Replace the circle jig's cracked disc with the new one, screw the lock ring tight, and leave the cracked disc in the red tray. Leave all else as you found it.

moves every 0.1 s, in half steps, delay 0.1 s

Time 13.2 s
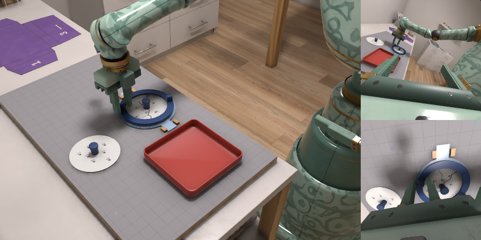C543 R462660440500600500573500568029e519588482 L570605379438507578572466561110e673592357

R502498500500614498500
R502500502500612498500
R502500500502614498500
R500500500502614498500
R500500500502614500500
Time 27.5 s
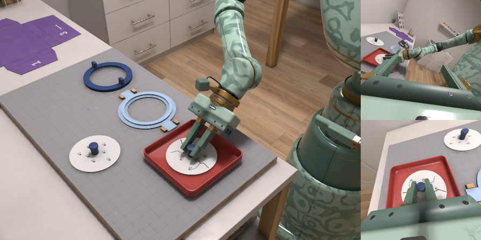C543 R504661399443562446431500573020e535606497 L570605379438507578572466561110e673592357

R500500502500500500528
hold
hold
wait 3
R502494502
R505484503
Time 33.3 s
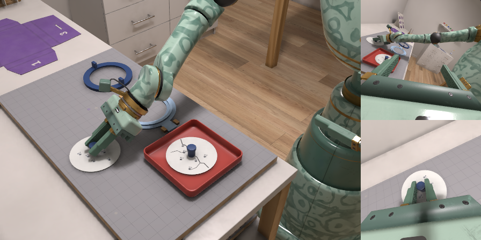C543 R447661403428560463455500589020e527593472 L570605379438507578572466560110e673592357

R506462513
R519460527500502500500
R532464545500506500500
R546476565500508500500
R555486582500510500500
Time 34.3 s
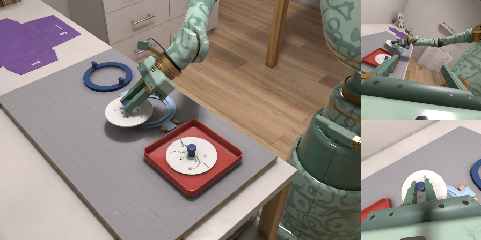C543 R467651432425560472465500594020e527597514 L570605379438507578572466560110e673592357

R533518549500508500500
R519524529
R511524514
R503518506
R500512502
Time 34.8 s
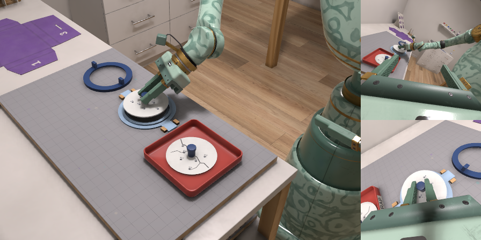C543 R475656443423559475470500595020e532597523 L570605379438507578572466561110e673592357

R500506500
hold
hold
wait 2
R502502500
R502506500
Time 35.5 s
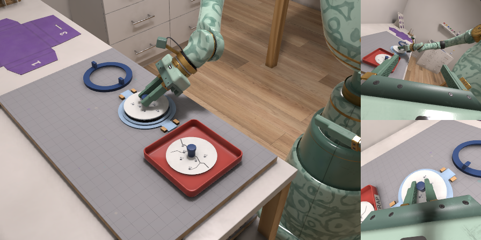C543 R475658443423559475470500595020e532598522 L570605379438507578572466561110e673592357

R502510500
R500512500
R500512502
R502508502
hold
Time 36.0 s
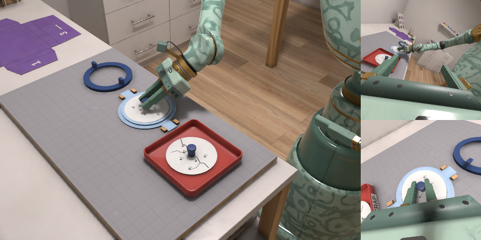C543 R475661443423559475470500595020e533599521 L570605379438507578572466561110e673592357

R502502500
hold
hold
hold
R500500500
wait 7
R500500500500500500528
hold
hold
hold
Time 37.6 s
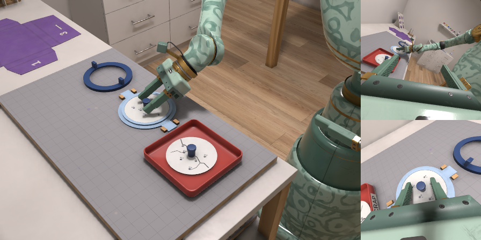C543 R475661443423559475470500595048e533599521 L570605379438507578572466561110e673592357

R500496502
R504488501
R505478503500502498500
R502466510499506494500
R497458519498514486494
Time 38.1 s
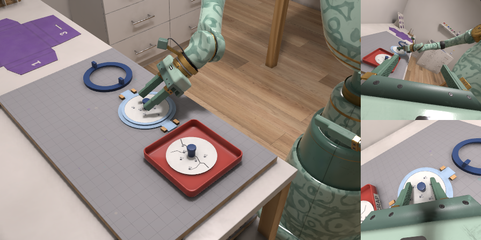C543 R476657444424560476471501596048e533598522 L570605379438507578572466561110e673592357

R487460531495526474500
R477466543491538463493
R467476553490548453500
R462486558488554445500
R460494560487558441500
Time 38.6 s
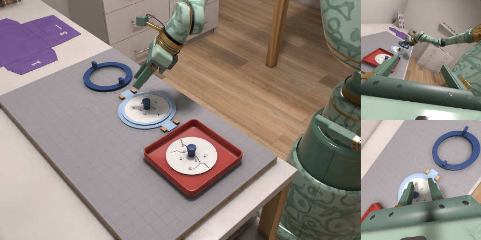C543 R470649455441580493504511599036e528593525 L570605379438507578572466561110e673592357

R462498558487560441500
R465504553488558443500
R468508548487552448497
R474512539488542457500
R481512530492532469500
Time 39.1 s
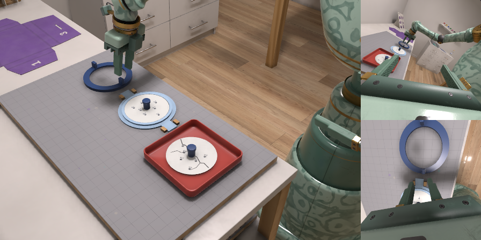C543 R460650469487599502557506582033e521588517 L570605379438507578572466561110e673592357

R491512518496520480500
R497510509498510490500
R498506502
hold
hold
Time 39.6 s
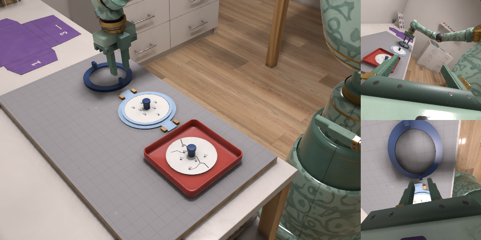C543 R458653472500600499568500574033e518587511 L570605379438507578572466561110e673592357

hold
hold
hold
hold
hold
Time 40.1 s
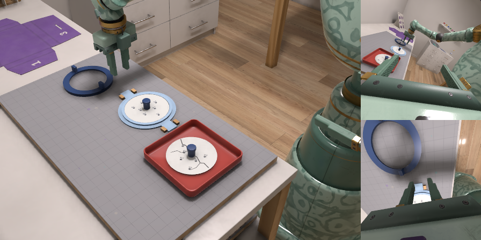C543 R458653472500600500568500574033e518587510 L570605379438507578572466561110e673592357

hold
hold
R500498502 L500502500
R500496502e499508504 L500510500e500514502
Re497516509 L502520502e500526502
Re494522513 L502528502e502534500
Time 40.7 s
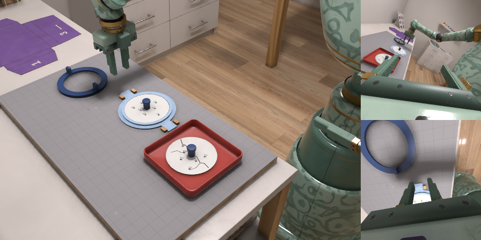C543 R458653472500600499568500574033e518588511 L570607379438507578572466561110e673593357

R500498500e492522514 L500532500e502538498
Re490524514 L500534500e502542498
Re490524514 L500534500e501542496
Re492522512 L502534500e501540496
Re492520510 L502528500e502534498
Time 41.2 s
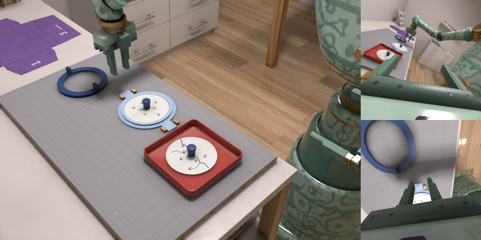C543 R458653472500600500568500574033e517594515 L570616379438507578572466561110e673604357

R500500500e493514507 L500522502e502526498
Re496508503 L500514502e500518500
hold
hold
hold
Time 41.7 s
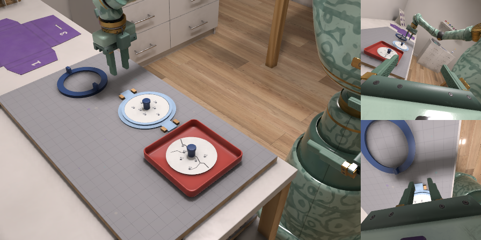C543 R458653472500600500568500574033e515597516 L570620379438507578572466561110e673610357

hold
R489502498
R477504494
R455508486502498500500
R439514478
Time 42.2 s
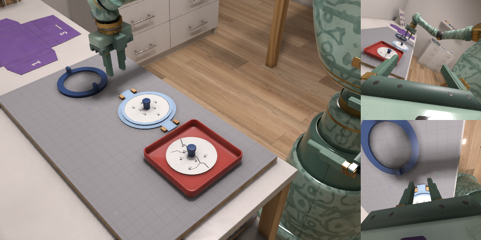C543 R454653471500600500568500574033e514597513 L570620379438507578572466561110e673610357

R437518477500496502500
R444524480
R461530487500498502500
R479534494 L502498500
R489530498
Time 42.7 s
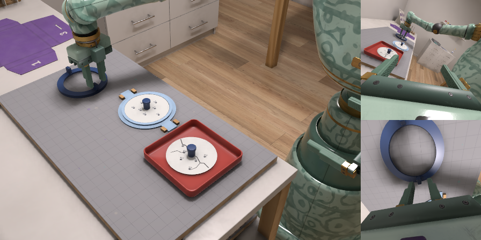C543 R441660466501600500566499575033e508591489 L570620379438507578572466561110e673610357

R496520501
hold
hold
hold
R500500500500500500466
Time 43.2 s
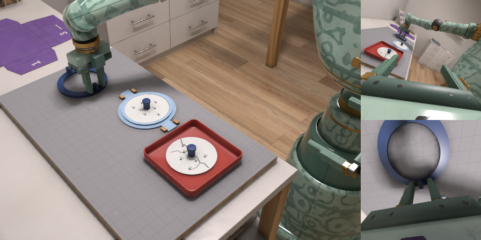C543 R440663466500600500566500575033e507586481 L570620379438507578572466561110e673610357

Re501504504
hold
R500500502
hold
hold
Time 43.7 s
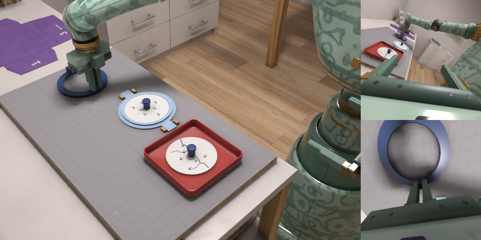C543 R440663466500600500566500575009e507586481 L570620379438507578572466560110e673610357

R502490500
R504480497
R516468489
R535458480
R561456465e525548561
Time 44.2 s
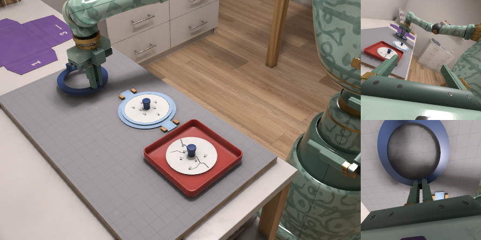C543 R442659465500600500566500575009e508591489 L570620379438507578572466560110e673610357

R580460449e527544548
R597470438e525536536
R608482432
R611490429
R611498429
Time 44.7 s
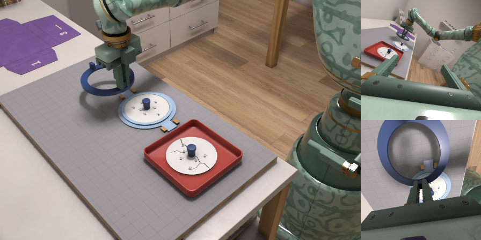C543 R465651450499600500566501575009e515602502 L570620378438507578572466560110e673610357

R602502433
R589504441
R565504456
R542504472502500498500
R522502486
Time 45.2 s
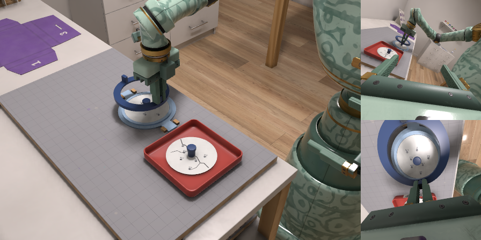C543 R488651435499600500566500575009e518606501 L570620379438507578572466560110e673610357

R507500495
hold
hold
hold
R500506500e508510499
R500516500498500500500
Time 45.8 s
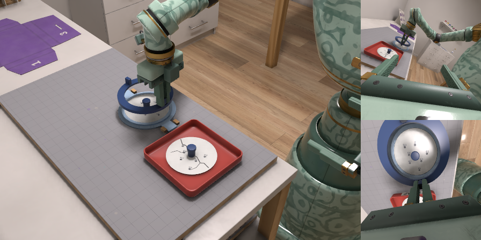C543 R489652434500600501566499575009e518607499 L570620379438507578572466560110e673610357

R502530500
R502538500500500498500
R502538500
R500530500498500500500
R500520500
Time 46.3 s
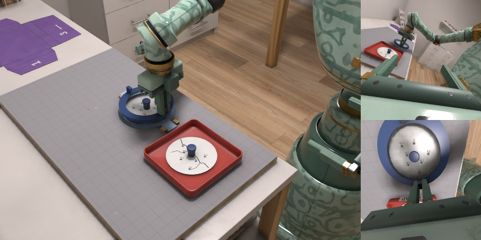C543 R489660434502600500566499575009e521611498 L570620379438507578572466561110e673610357

R500510500500502500500
R498506498500506500500
R495506493500514500500 L498500500
R487506486500532500500
R478506482500552500500
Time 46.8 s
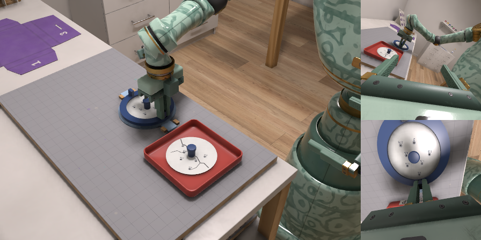C543 R489662433501600499570500571009e522611497 L570620379438507578572466560110e673610357

R466506478500574498500
R456506479500590498500e498498454
R449506487500596500500
R446506495500598500500
R446506506500600500500
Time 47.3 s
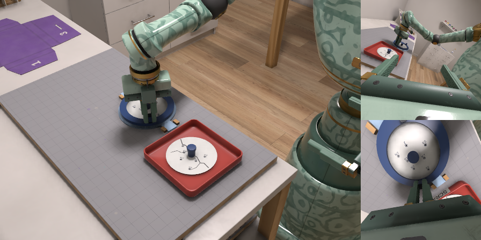C543 R479662429500600499599500510009e521610488 L570620379438507578572466560110e673610357

R450506513500600500500
R453506523502600498500
R459506532500600498500
R466506539500602498500
R474506545502602498500
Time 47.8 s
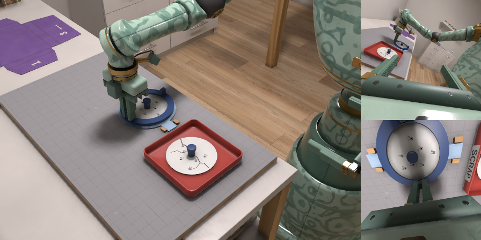C543 R466662434498600499569501428009e519607484 L570620379438507578572466560110e673610357

R484506550502602498500
R493506552500602498500
R505506552500602498500
R513506550500600498500
R520506541499588496500
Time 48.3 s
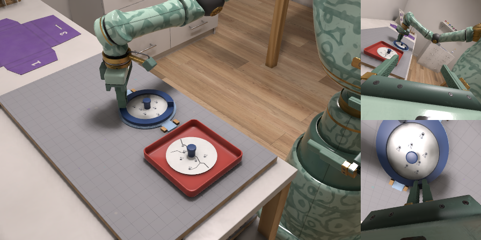C543 R462662447497600501484500401009e520609492 L570620379438507578572466560110e673610357

R522506531499572496500
R520506521499554496500
R516506511500536498500e515514505
R511504502500520498500e510510498
hold
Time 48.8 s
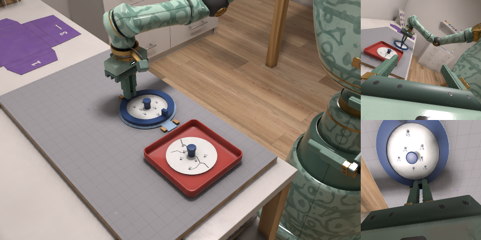C543 R466662456498600502432500427009e524614498 L570620379438507578572466561110e673610357

hold
R503504495
R500500500500500500500
hold
hold
hold
R500500500
hold
hold
hold
R500500500500500500500
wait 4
R500500500500500500520
hold
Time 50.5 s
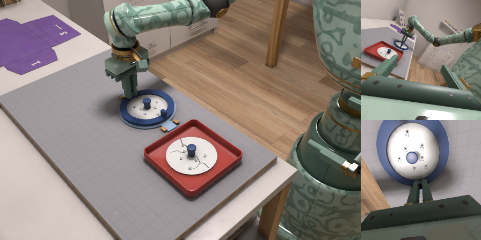C543 R466662456498600502431500427009e524614498 L570620379438507578572466560110e673610357

hold
hold
R502496500498486498500
R504494497497452496500
R504494497497418496500
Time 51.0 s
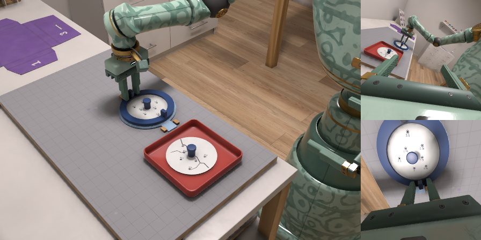C543 R466662456499600501438500422029e524613499 L570620379438507578572466560110e673610357

R502494500498398498500
R500494500498390500500
R500496500498388500500
R500498500498386500500
R500500502500386500500
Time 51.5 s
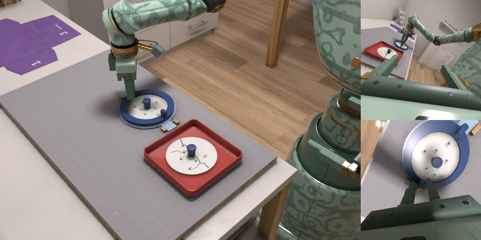C543 R466661455500600500518500402029e522611501 L570620379438507578572466560110e673610357

R502500500500386500500
R500498500498388502500e499498504
R500498500498388502500
R500500500498386500500
R500500500500386500500
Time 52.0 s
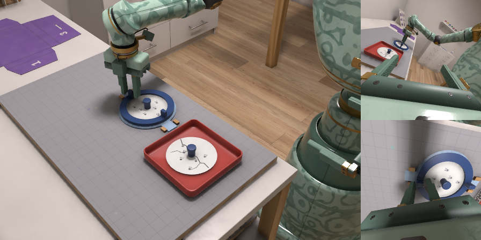C543 R466661455500600500597500476029e520609503 L570620379438507578572466560110e673610357

R500502500498386500500
R500502502498392502500
R500504502498404502500
R502506500500430500471
R500502500500466500500
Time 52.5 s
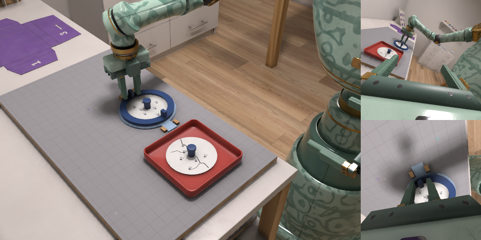C543 R466662455500600500580500560029e519607505 L570620379438507578572466560110e673610357

hold
hold
hold
hold
R510498508500522500500e508508509
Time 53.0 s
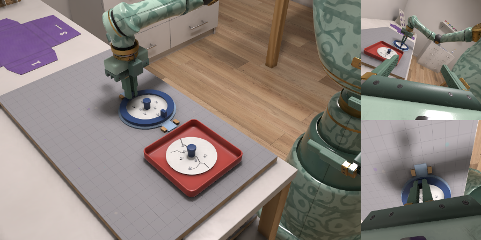C543 R466662455500600500569500572009e519607504 L570620379438507578572466560110e673610357

R519500517500548500500
R534500520500572500500
R542500521502588500500
R549500514502596498500
R552500507502596498500e521510529
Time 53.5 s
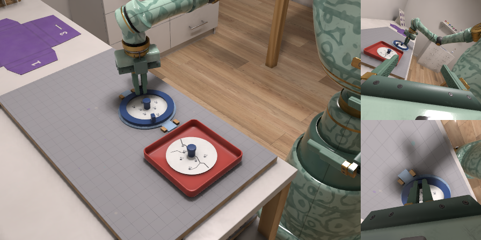C543 R474662460499600500597501523009e523609512 L570620379438507578572466560110e673610357

R552500497502596498500e520512519
R552500487502598498500e514510512
R549500477501598496500e510510500
R543500470499596496500e508512490
R538500463500596498500e507514481
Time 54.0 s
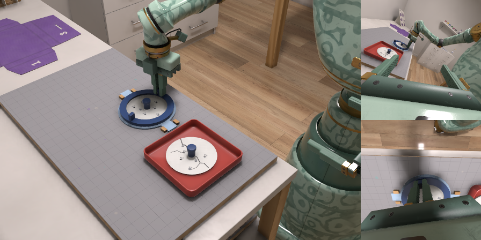C543 R487662457499600501579501438009e527612517 L570620379438507578572466560110e673610357

R533500456500596498500e503514471
R524500451500596498500e499514460
R515500447499594496500e500514453
R505502446500594498500e499512447
R497502448498594498500e498510445
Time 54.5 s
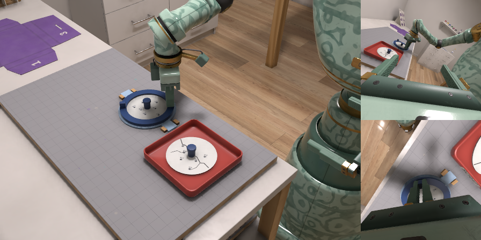C543 R493662445499600501502501400009e528615509 L570620379438507578572466560110e673610357

R490502453498584498500e499506449
R485500462498570498500e498504456
R485500470498556498500
R485500474498548498500
R486500480498538498500
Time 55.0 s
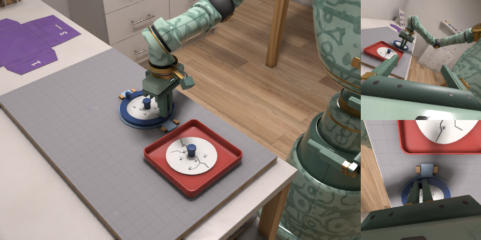C543 R490662435500600501440501420009e527617497 L570620379438507578572466560110e673610357

R489500484498528498500
R494500489498516498500
hold
hold
R497500496500504500525
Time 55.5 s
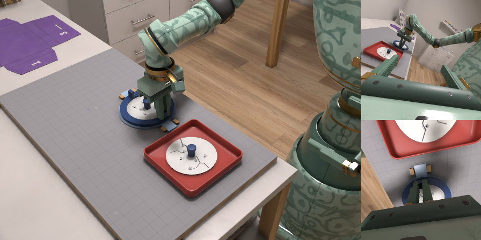C543 R489662434500600501429501430009e527616493 L570620379438507578572467561110e673610357

R500500502500500500500
R503492506
R501478506
R500462502497502505500
R498448498492500512508
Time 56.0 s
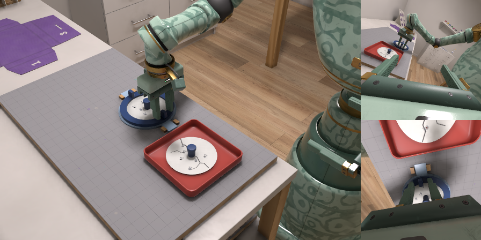C543 R489659434500600501429501430034e526616494 L570620379438507578572466561110e673610357

R491438496484500525500
R489432494476500537509e514508542
R487432494466502551500
R484432493460502560506
R484436493462500560500
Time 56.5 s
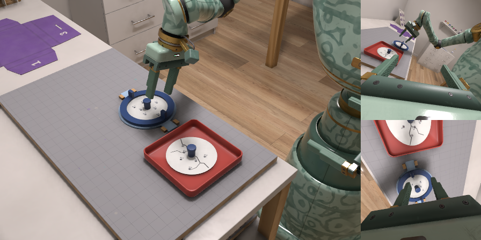C543 R487643432468593480434463435057e528617504 L570620379438507578572466560110e673610357

R487444494467500553503
R491462496476500539500
R495476497484500525500
R498488498492500514500
hold
